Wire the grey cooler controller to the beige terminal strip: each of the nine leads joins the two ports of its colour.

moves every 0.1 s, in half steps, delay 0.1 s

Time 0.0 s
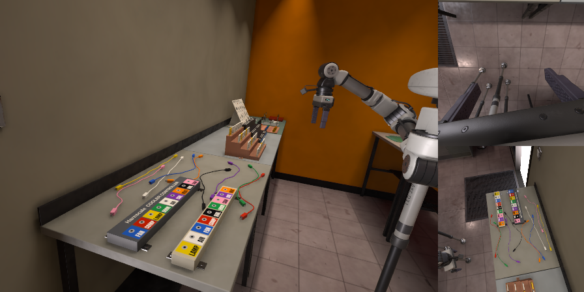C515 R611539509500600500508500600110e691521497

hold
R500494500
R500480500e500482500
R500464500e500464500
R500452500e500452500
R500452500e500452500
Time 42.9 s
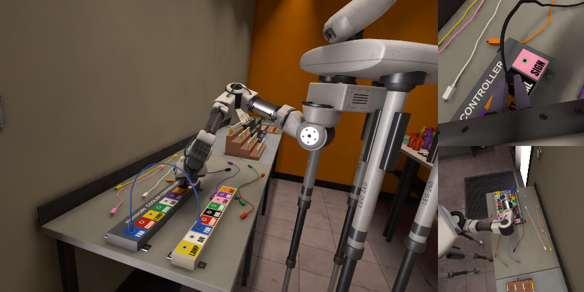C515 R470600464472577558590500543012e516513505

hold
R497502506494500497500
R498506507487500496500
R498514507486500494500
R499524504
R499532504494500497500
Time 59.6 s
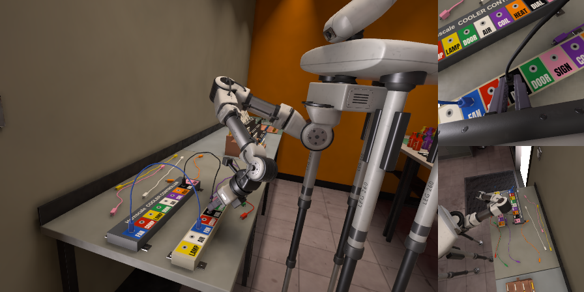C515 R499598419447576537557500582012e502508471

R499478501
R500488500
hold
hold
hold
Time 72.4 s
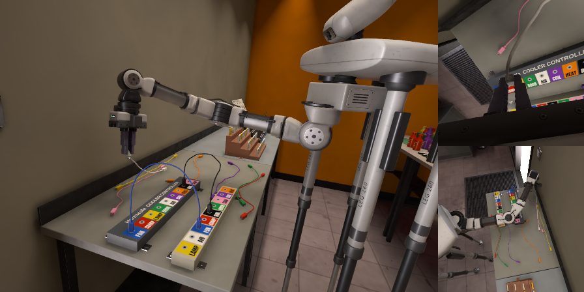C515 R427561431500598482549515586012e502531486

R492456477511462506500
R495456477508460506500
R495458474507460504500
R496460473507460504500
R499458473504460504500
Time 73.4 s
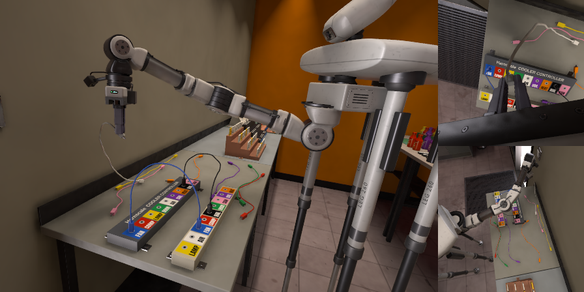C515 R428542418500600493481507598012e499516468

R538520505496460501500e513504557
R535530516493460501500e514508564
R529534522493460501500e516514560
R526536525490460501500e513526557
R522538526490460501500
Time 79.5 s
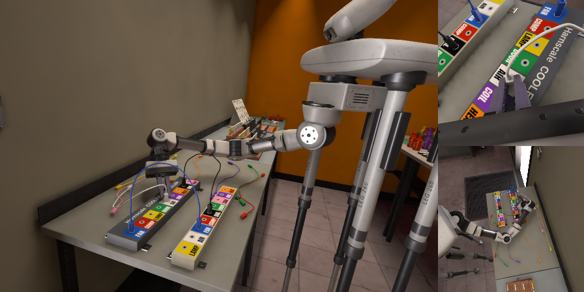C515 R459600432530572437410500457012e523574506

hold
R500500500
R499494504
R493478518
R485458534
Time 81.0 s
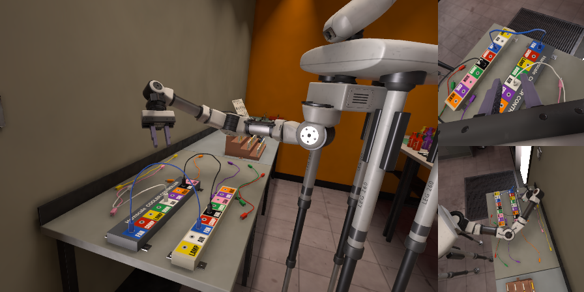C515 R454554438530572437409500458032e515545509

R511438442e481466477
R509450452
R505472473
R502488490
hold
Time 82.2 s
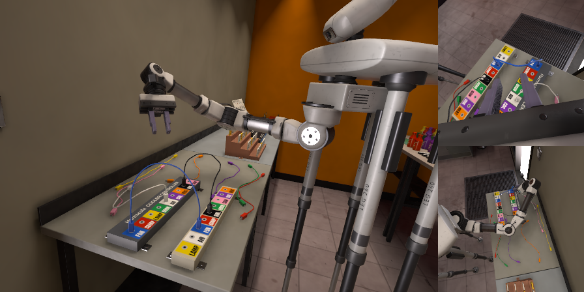C515 R456541426529572437409500458032e511538503

B507519494
B509522493
B511525492
B512528492
B513532490
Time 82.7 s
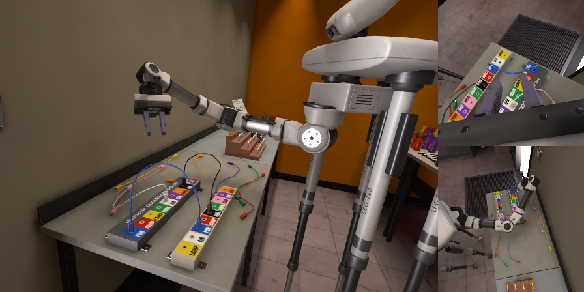C515 R453541420528572436408500460032e510538495

B514535490
B516537489
B517539488
B518542487
B518544487
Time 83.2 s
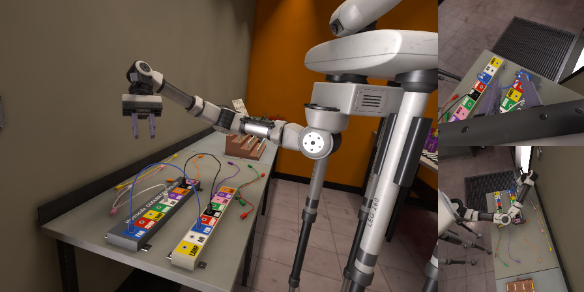C515 R447542408526572435407500463032e507538481

B519545487
B520546486
B520547486
B520548485
B520548485
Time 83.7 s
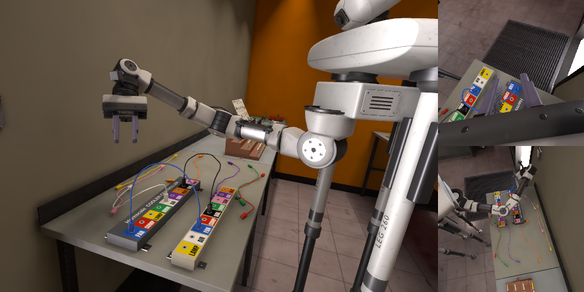C515 R439542394523572434405500468032e502538464

B521548485
B521548486
B521548486
B520547486
B519545486
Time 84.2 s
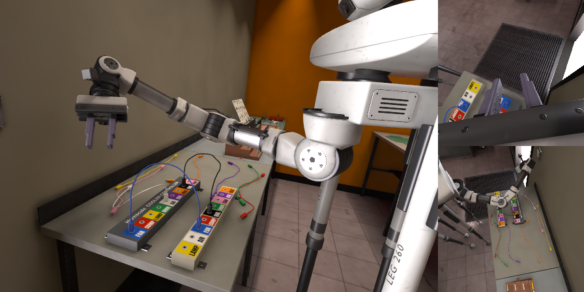C515 R430542378519572433404500473032e497538445

B518544487
B518542488
B517540488
B516537488
B515535489
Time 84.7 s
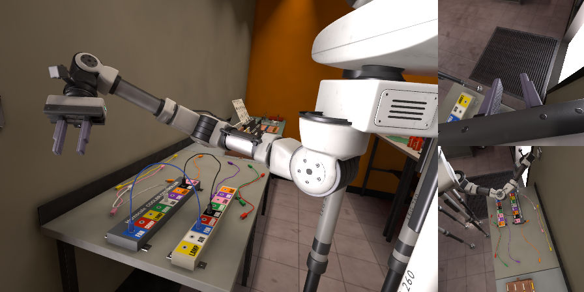C515 R421542365516572432403500477032e491538429

B514533490
B512530492
B511526492
B509522493
B508519494
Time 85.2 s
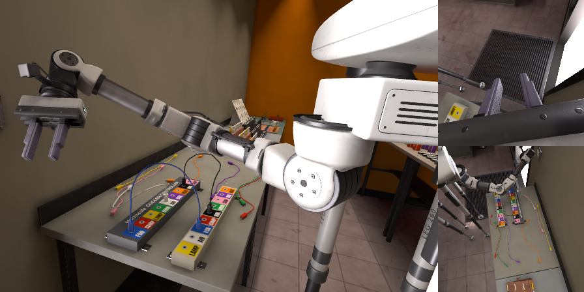C515 R414542355514572432402500480032e486538417

B506516496
B505512497
B503508497
B502504498
hold
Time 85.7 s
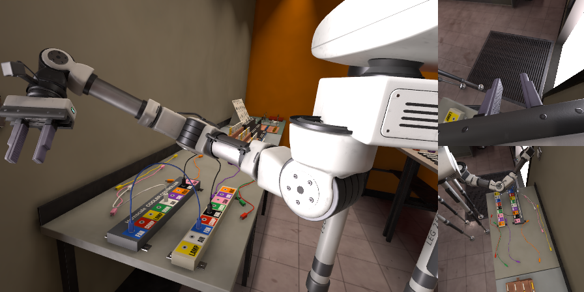C515 R411542351513572432402500482032e484538412

hold
R501502504
R501514524507500499500
R503528547514500497500
R504540568524502493500e520468515
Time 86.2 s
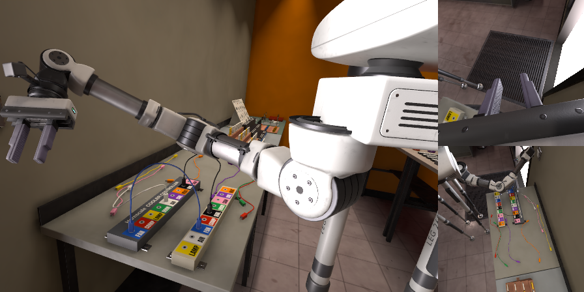C515 R411543353513573433402501482032e484538412

R504548579534502492500e528436517
R505550586541504491500e527428513
R505548586541504491500e520434506
R504550588541504491500e514446500
R504548588541504494500e511458500
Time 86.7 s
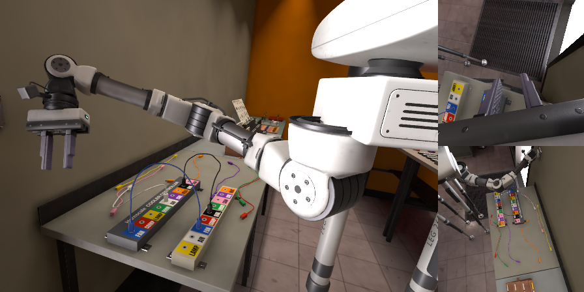C515 R412554373517588455402512486032e489525415

R505548586543504495500e508474500
R504548588541506497500e510480502
R503546586541506497500
R504546588542506498500
R504546588542504498500
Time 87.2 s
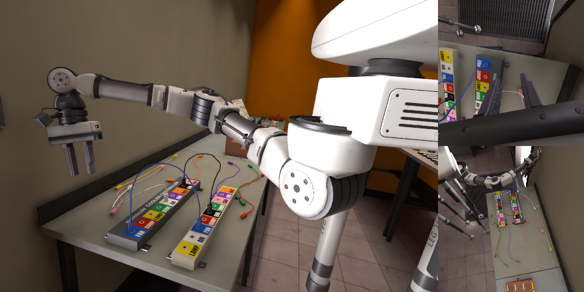C515 R413566395520597487402519496032e491518415

R504546588544506499500e504492501
R504544588542506501500e504492501
R503542586542506501500e506494500
R504542588541504502500e501500501
R503542586542504504500e501500501
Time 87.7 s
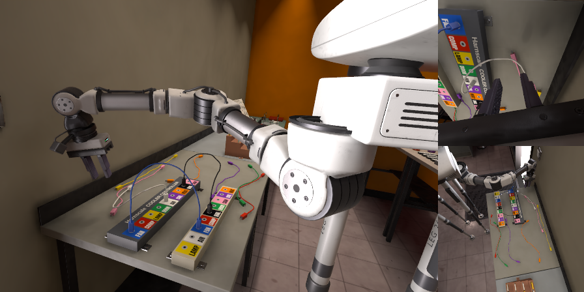C515 R414577417520595522402519508032e492517416

R504542588542504504500
R503540586541504505500
R503542586541504505500
R503540586542504506500
R503538586541502508500
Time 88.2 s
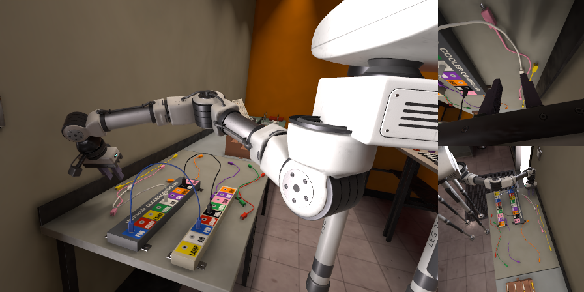C515 R415588439519582554402511517032e492519416

R503536581538502508500
R503534569528502506500
R502526554518500505500
R499516531510500502500
hold
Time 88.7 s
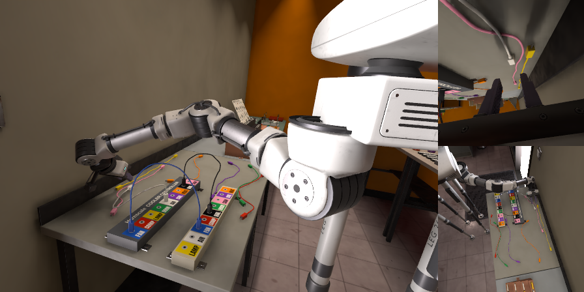C515 R415597459515565575402500520032e491527417

hold
hold
hold
R504514516
R504528530
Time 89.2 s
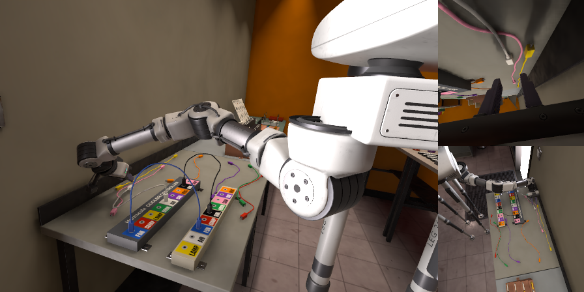C515 R415597460516564575402500520032e491527417

R505540531
R502540520500498500500
R503536511
R503526509
R501516504
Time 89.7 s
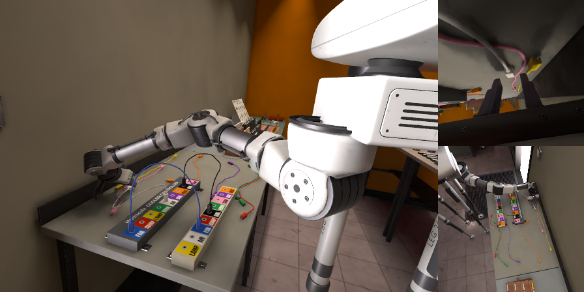C515 R416606465515564575402500520032e491533417

R500510500
hold
hold
R500498500500500500468
hold
hold
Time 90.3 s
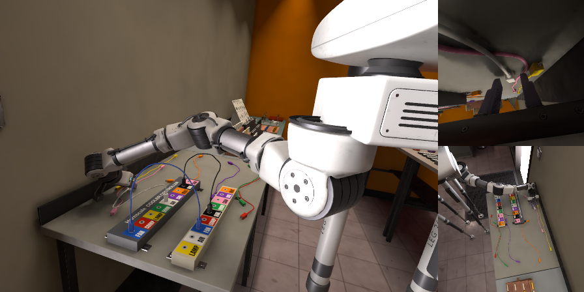C515 R416608466515564575402500520032e491534417

hold
hold
hold
hold
hold
hold
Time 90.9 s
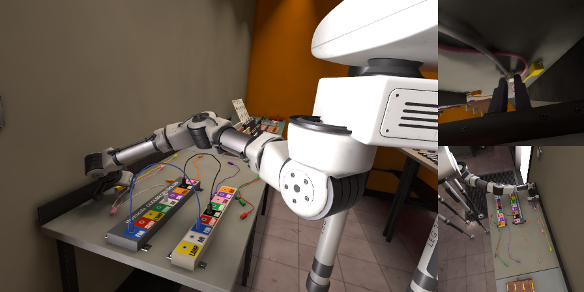C515 R416608466515564575402500520012e491534417

hold
R500478500499500501497
R500454500497498500500e507468504
R501428496489494494500e514450506
R504420490480490488507e521440505
R507414485472486485500
R510414482468484487500
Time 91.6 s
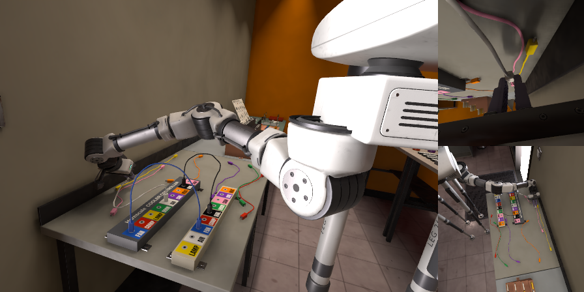C515 R417596465515569571401505516012e494525418

R509414480466480485500
R509414480468478487500
R509416478466478488500
R510414476468476489500e521458499
R513416473468474489500e521458496
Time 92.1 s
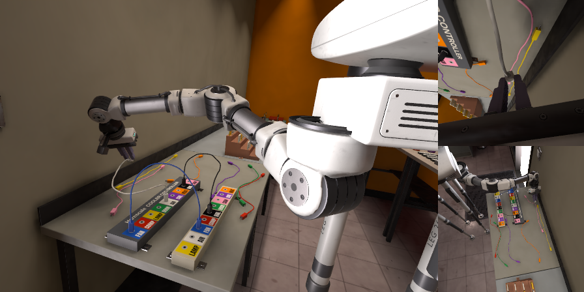C515 R419572459513586550402519493012e502512420

R516418468469474491500e521460496
R523426458470472492500
R529432450472470494500
R536440440473470495500
R539448434475468497500
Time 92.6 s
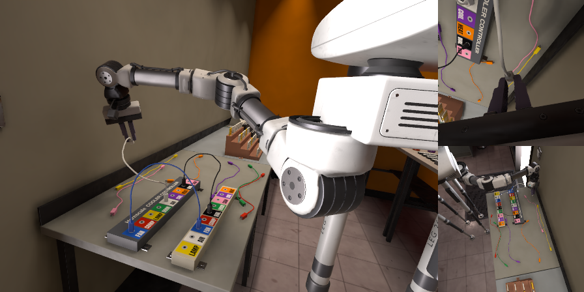C515 R424554450510594532408521467012e508504420

R542456429476466498500e554476509
R545464426476466498500e554480509
R548472423479464498500e554486509
R548480423482464498500e552494511
R550486422486462500500e552498511
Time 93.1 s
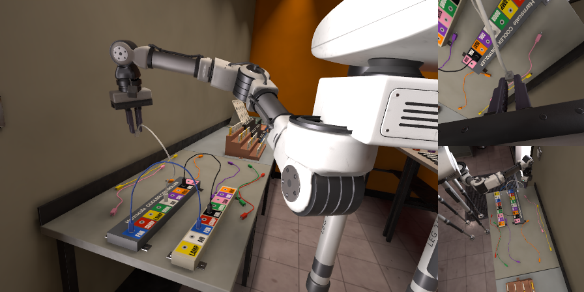C515 R435543433505599514422513438012e521499423

R550490422487460498500e546514516
R551494423492460497500
R551498423494460497500
R551502423497460497500
R551504423499460496500e525502503
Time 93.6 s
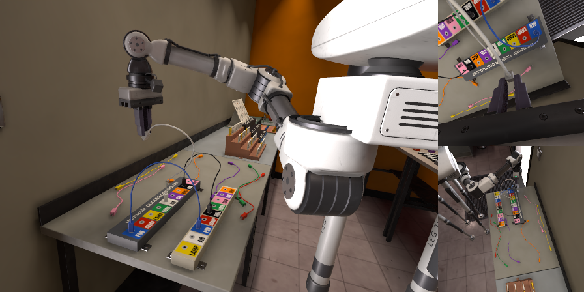C515 R447541413503600507448508415012e533501426

R552506425502460493500e518496499
R552508425504460490500e511494497
R554512426506462486500e501496499
R552516427507462485500e492494497
R551522429507462485500e485494495
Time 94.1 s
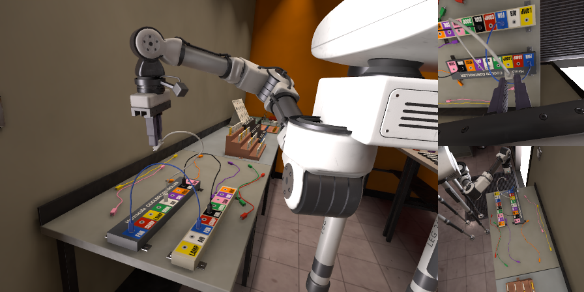C515 R461542394507599511481512402012e537500426

R549528430507464482500e477492494
R546538436507466479500e466494494
R542550443508466476500e458500496
R532564461508468476500e451510498
R520578478506468475500e446520499
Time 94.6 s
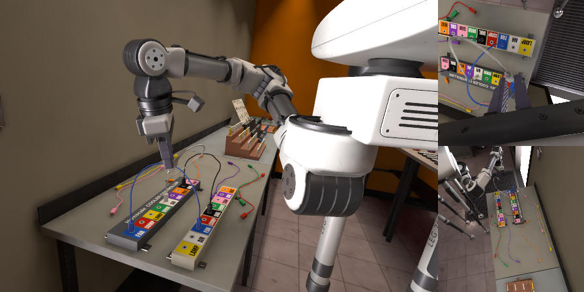C515 R473550378518596522515519403012e531499425

R510586496505470473500e443532502
R503588509503472472500e443538502
R503586517503472472500e449542502
R507586521502472470500e455540499
R515584524501474469500e463528496
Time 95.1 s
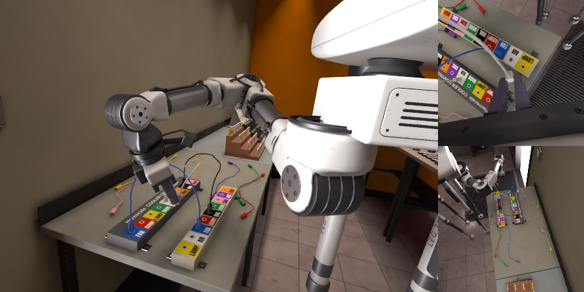C515 R476571377533589533544516412012e517507425

R524578527501476469500e470526498
R532570530501480472500e480506494
R535562530499484476500e490498496
R531548526499490484500
R524536519
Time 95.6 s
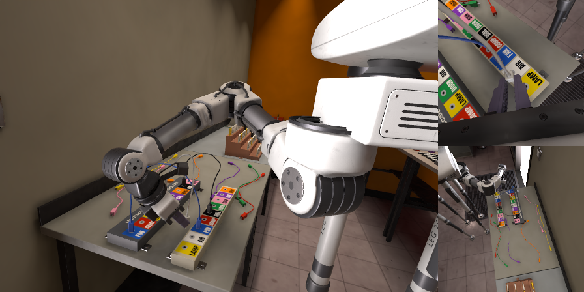C515 R483590384548578541563502422012e510511424

R514520512
hold
hold
hold
hold
